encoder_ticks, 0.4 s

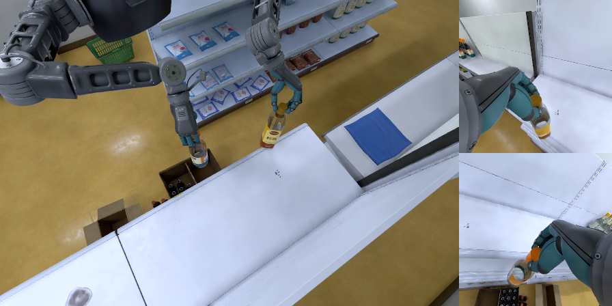R joints 105 35 -105 106 -118 83 -70, 586 -120 1422, 9 12 -99, 84 -55 1, 28, tips 15 24 124, 21 66 125, 4 68 125, -12 62 122. L joints 108 32 -105 84 -115 67 -70, 715 135 1496, 30 -35 -89, -75 -66 1, 25, tips 15 -26 124, 21 -65 125, 4 -67 125, -12 -60 122. Torso joints 720. Base. Camera 917 -295 2114, -28 29 -91, 65 76 4
3248,2449,854,3250,705,2990,1248,28,15,24,124,21,66,125,4,68,125,-12,62,122,3276,2408,855,3002,734,2805,1255,25,15,-26,124,21,-65,125,4,-67,125,-12,-60,122,720,0,0,2048

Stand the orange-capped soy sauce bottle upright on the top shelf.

3253,2384,899,3038,770,2901,1008,14,15,43,119,20,58,123,4,58,121,-12,62,122,3238,2335,858,2818,775,2732,1136,10,17,-44,118,20,-53,121,5,-61,123,-12,-60,122,720,0,0,2048
